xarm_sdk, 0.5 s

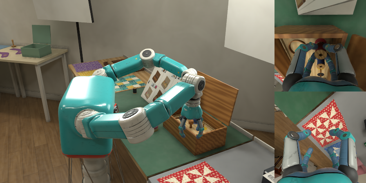R 469 -330 244, 0 0 -100, 52 -85 1, 65, tips 0 -40 123, 39 0 123, 0 39 123, -40 0 123. L 568 122 106, 1 -1 -100, 40 92 -1, 26, tips 0 19 123, 17 0 123, 0 -20 123, -22 0 123. Base. Camera 226 -1219 825, 3 92 -40, 100 -5 -3
right.set_servo_cartesian([468.9, -329.9, 244.0, 179.7, -0.1, 31.5])
right.set_gripper_position(441)
right.move_thumb(0.0, -39.6, 123.0)
right.move_index(39.2, 0.0, 122.9)
right.move_middle(0.0, 39.2, 123.2)
right.move_ring(-39.9, 0.0, 123.2)
left.set_servo_cartesian([567.7, 121.5, 106.3, -179.5, 0.8, 156.3])
left.set_gripper_position(172)
left.move_thumb(0.0, 18.5, 123.3)
left.move_index(17.5, 0.0, 122.8)
left.move_middle(0.0, -20.5, 123.4)
left.move_ring(-22.1, 0.0, 123.3)
base.move(0.0, 0.0, 0.0)

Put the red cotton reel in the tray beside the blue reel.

right.set_servo_cartesian([469.0, -330.0, 243.9, 179.7, -0.1, 31.5])
right.set_gripper_position(440)
right.move_index(39.5, 0.0, 122.9)
right.move_middle(0.0, 39.5, 123.2)
right.move_ring(-38.9, 0.0, 123.1)
left.set_servo_cartesian([567.9, 120.8, 92.9, -179.6, 0.8, 156.3])
left.set_gripper_position(71)
left.move_thumb(-1.0, 3.5, 116.3)
left.move_index(1.4, 0.0, 114.7)
left.move_middle(-5.0, 0.5, 113.4)
left.move_ring(0.0, 0.0, 112.2)
